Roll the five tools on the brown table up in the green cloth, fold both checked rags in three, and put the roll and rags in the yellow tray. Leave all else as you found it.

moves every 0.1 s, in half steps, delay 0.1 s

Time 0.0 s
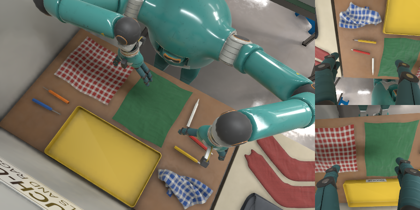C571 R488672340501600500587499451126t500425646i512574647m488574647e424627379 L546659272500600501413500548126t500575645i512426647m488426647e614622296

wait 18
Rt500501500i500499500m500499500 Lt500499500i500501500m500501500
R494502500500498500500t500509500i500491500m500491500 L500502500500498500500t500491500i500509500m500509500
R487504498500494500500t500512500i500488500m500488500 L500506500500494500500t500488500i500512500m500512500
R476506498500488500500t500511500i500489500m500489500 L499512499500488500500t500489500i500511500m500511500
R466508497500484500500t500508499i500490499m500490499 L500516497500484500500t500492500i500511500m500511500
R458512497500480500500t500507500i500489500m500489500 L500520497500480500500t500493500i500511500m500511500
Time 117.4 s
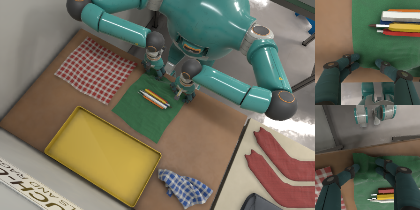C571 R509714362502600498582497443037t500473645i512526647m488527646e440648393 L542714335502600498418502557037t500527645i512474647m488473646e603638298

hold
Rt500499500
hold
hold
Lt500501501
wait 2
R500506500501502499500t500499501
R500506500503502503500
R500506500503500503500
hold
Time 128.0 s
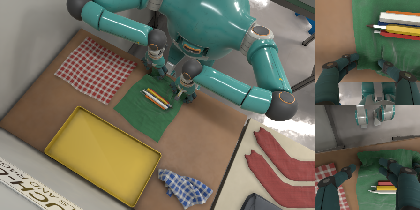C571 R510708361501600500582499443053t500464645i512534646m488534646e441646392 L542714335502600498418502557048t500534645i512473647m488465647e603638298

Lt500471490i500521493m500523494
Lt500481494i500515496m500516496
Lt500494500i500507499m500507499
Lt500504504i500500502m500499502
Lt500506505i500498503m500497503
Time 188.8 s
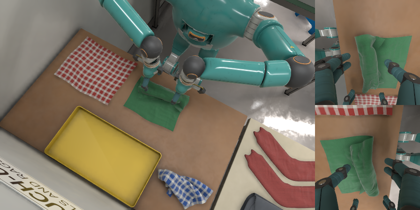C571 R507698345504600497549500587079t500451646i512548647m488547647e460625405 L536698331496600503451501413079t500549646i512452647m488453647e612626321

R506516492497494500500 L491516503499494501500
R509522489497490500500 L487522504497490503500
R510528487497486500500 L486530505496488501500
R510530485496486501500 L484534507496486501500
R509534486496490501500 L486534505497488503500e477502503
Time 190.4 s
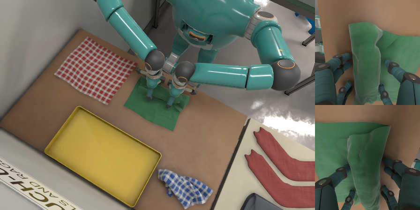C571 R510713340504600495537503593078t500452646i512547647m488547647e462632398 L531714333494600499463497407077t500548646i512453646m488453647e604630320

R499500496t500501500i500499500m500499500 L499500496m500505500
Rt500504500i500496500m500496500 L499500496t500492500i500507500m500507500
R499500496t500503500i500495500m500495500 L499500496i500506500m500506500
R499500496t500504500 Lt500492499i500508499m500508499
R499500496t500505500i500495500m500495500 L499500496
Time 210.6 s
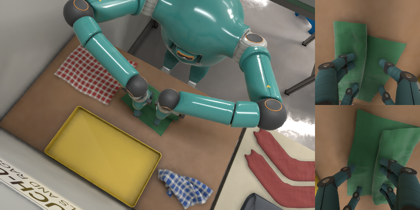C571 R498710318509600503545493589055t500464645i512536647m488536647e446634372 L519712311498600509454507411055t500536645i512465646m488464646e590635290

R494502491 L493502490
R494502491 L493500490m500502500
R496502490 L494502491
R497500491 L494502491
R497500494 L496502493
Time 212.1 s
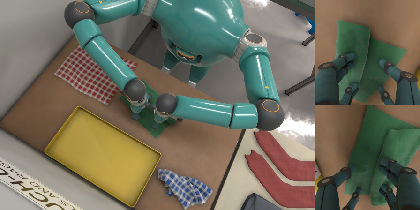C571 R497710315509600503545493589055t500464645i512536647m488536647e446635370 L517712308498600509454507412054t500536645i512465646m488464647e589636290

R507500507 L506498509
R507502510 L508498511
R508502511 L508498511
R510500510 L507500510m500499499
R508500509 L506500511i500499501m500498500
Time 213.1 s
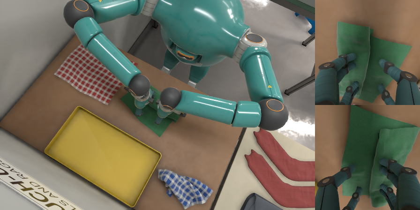C571 R500710320509600503545493589055t500464645i512535647m488536647e446634371 L520712313498600509454507411054t500536645i512465647m488465647e592635290

R507500510 L508500511i500498500
R507500510 L507500510
R507500510 L507502510
R507500510 L507502510
R508502509 L507500510
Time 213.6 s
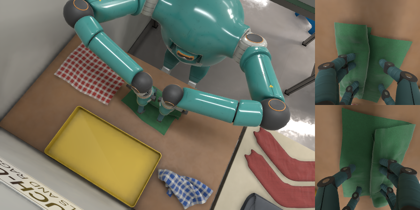C571 R502710323509600503545493589055t500464645i512535647m488536647e445634372 L522712316498600509454507412054t500536645i512465647m488465647e593634290

R508502509 L507500510
R507500507 L506500509
hold
Lm500499499
hold
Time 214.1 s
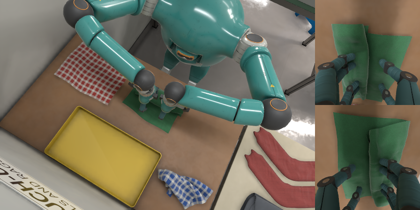C571 R504711325509600503545493589055t500464645i512535647m488536647e446633372 L524712318498600509454507412054t500536645i512464647m488465647e593634290

Lm500499500
Rt500508500i500495500m500495500 L499498499501500501500t500495500i500505500m500504500
R500500503499500501500t500510500 L496494499504502501500
R501500504496502504500t500505500i500495500m500495500 L490486493510502502500t500496500i500505500
R503498506493502507500t500504500i500495500m500495500 L482478487516504502500t500497500m500503500
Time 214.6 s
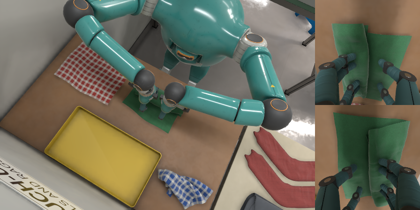C571 R504711325509600503545494589047t500469645i512533647m488533647e446633372 L523711318498599510453508412049t500533645i512467647m488467646e594634290

R504496504491500508500t500502500i500495500m500495500 L469482483520504503500t500497500i500503500m500503500
R504496507490500510500t500501500i500499500m500499500 L455492482523500503500t500495500i500505500m500504500
R504496507490500510500t500505499i500497499m500497499 L451504484523498503500t500495500i500510500m500510500
R504496507490500510500t500501500i500498500m500498500 L458518485518498502500t500495500i500505500m500504500
R503498506493500507500t500503500i500497500m500497500 L473522490513498502500t500495500i500505500m500504500
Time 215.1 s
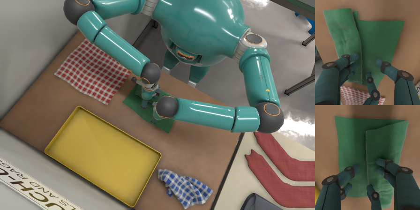C571 R505710326501600495546504589038t500473645i512528646m488528647e447630372 L514708314495596528452523415038t500528645i512473647m488473646e590640289

R503498503494500506500t500505499i500495499m500495499 L486520494t500499500i500501500m500500501
R501500501t500499500i500499500m500499500 L494514497t500497499i500504499m500503500
Lt500498500i500503500
Ri500502501 Lm500502499
R500500500 L500500500t500495499i500504499m500504499
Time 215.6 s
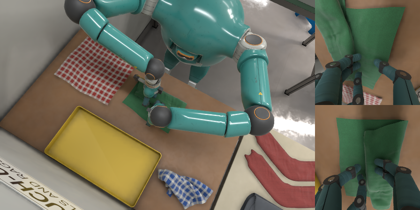C571 R505709327497599490546510588032t500475645i512524646m488524646e448628372 L510712313495594534453527416028t500523645i512479646m488477647e587644288

Lt500499500i500501500m500501500
Lt500496499i500503499m500503500
Lt500502501i500498501m500500501
hold
L499502501t500502501
L499504501i500499500
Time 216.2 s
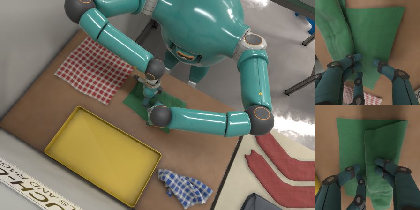C571 R505709327497599490546510588034t500474645i512525647m488525646e448628372 L510712313494594533453527416024t500521645i512480647m488480647e587644288

L500506503
L501506501
L501506501
hold
L501506501t500501500
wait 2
Lt500502501
hold
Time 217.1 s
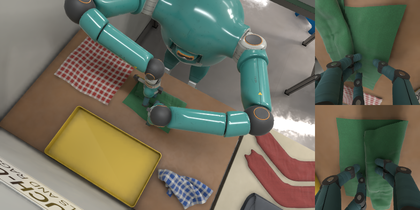C571 R505709327497599490546510588034t500474645i512525647m488525646e448628372 L510713313494594533453526416024t500521645i512479647m488479647e587645288

R500502500
hold
Lt500502501
R500502500
hold
hold
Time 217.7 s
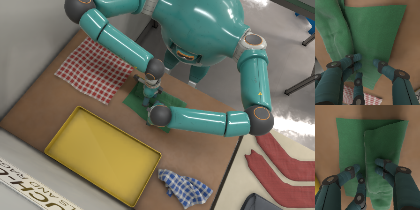C571 R506710327497599490546510588034t500474645i512525647m488525646e448628372 L510713313494594533453526416024t500521645i512479647m488479647e587645288

R501502501m500501500 Lt500503501
R503502506
R506502509
R506502509
R506502509i500501500 Lt500503502
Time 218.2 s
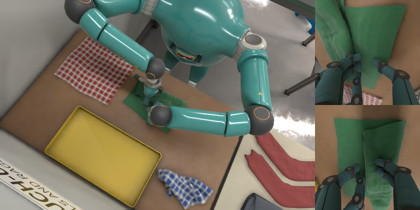C571 R506710328497599490546510588034t500474645i512525647m488525646e448628372 L510713313494594533453526416025t500521645i512479647m488479647e587645288

R504500510
R506500511
R507502510
R506502509
R506502509
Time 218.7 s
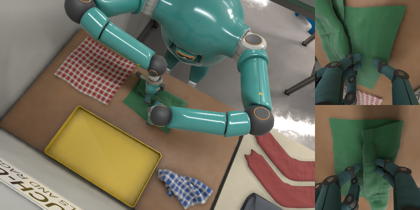C571 R508710331497599490546510588034t500474645i512525646m488525646e448628372 L510713313494594533453526416024t500521646i512479647m488479647e587644288

R504502510m500501501 L500506500
R506502511 Lt500504501
R506502511m500502501
R506502509m500503501
R506502509
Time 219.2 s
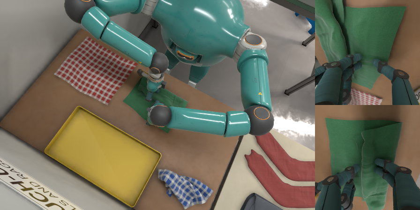C571 R509710334497599490546510588033t500474645i512525646m488523646e449627373 L510713313494594533453526416024t500521646i512479647m488479647e587644288

R507502510m500504501
R506502511m500504501
R504502510i500502501m500504501 L501504501501500499500
R504504510 Lt500505501
R506502509 L500506500t500504500
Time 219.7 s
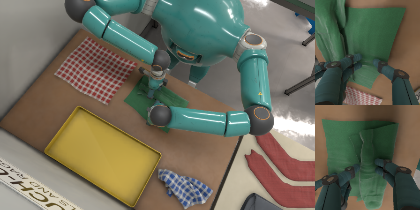C571 R511710336497599490546510588034t500474645i512525646m488526647e449627373 L510713313494594533453527416025t500521646i512479647m488479647e587644288

R507502510 Lt500504500
R506502511
R504502507i500499500
Rm500505501
L500506500
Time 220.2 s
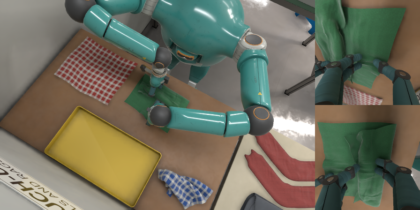C571 R512710339497599490546510588034t500474645i512526647m488524646e449626372 L510713313495594533453527416025t500522645i512479647m488479647e587645288

Lt500504502
Rm500506502
hold
R499498501t500498501i500502500m500508502 L503504500t500507502i500498500m500498500
R497492500m500509501 L504500499499502499500t500508502
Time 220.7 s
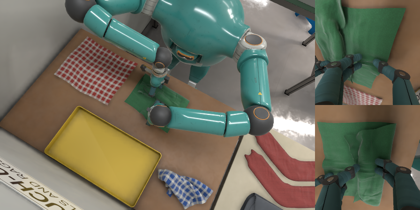C571 R512710339497599490546510588034t500474645i512525647m488524646e449626372 L510713313494594533453527416025t500522645i512479647m488479647e587645288

R493480493t500494500i500505499m500512500 L509496497494502497500t500514501i500492500m500492500
R487468484501502499500i500504500m500506500 L514488495490502498500t500518500i500490500m500490500
R476470473506502497500m500500499 L518486493487502498500t500516499i500491500
R462484456510504493500t500499500i500502500m500496499e483510511 L521490496483502497500t500504499
R454498447511504492500t500499500i500502500m500497499 L523498497480502497500t500496500
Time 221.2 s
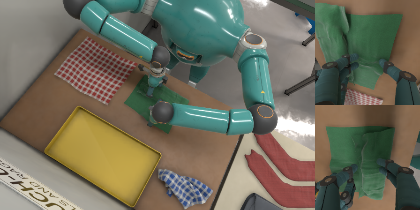C571 R509704336498600492547508588048t500468645i512530647m488535647e448625375 L513711312496596527451522415051t500539646i512470647m488470647e588641288

R454508447509504492500 L523500497482502498500t500493500
R467522460507504493500 L520506497482500498500t500497500i500498500m500497500
R482538476507502496500 L514512500483500497500i500498500
R492542489 L510514502487502498500
R496532496 L504512501492502500500
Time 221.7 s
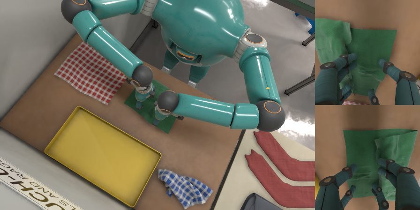C571 R500708324505600501550497587048t500467645i512532647m488532646e444633374 L518712311499599510451508413051t500535646i512467647m488467647e590637290

R499516499500500500500 L501508501496500499500
L501504501
hold
hold
hold
R500502500
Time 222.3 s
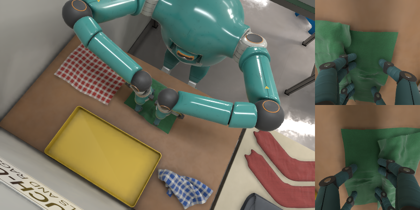C571 R499712324505600502550496587048t500467645i512532647m488532646e444635373 L519714311500600506451505413052t500535646i512467647m488466647e590636290

L500502500
R501504501 L500504500
R501504501 L500504500
R500504500 L499506501
R500504500 L500506500500500500500
R500504500t500498500i500502500m500502500 L501506501t500503500i500497500m500498500
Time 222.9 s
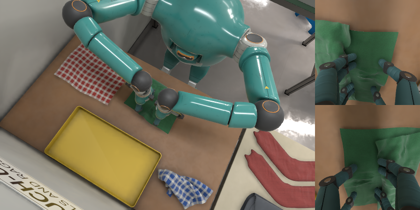C571 R499713324505600502550496587048t500467645i512532647m488532646e444636372 L519714311499600506451505413052t500535645i512467647m488466647e589636290

R501504501t500497500 L503504503
R501504504t500495500i500504500m500504500 L503504506t500506500i500496500m500496500
R501504504t500494500m500503500 Li500497500
R501504504t500493501i500505500m500504500 L503504503t500507500i500496500m500495500
R503502503t500493501 L503504503
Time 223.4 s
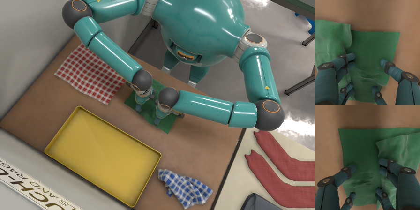C571 R500713325505600502550496587054t500464645i512534647m488535646e444636373 L519714312499600505450504413059t500539645i512463647m488463647e590636290

R501502501t500492501i500505500m500504500 L504502504t500508501i500495500m500496500
R500504503t500493500 L503504503m500497500
R501504504t500492500i500504500m500505500 L501504504t500508501i500495500m500496500
R501502504t500493500 L501504504t500507500
R500502503t500492500i500504500m500505500 L503504503t500508500i500496500m500494500
